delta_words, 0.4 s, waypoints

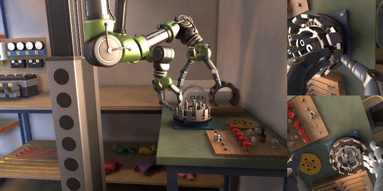R 209 124 801, -1 99 -11, -89 4 45, 126, tips 0 -75 146, 12 74 147, -12 74 147. L 133 239 912, 46 87 -19, -80 50 33, 20, tips 0 20 146, 12 -18 146, -12 -18 147. Base. Camera 1167, -1 20 98, 100 3 0

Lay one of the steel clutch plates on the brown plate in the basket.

R right 0 tipaway 0t500500500i500500500m500500500 L left 3 up 1 away 2 open 1t500500500i500500500m500500500 B500500500
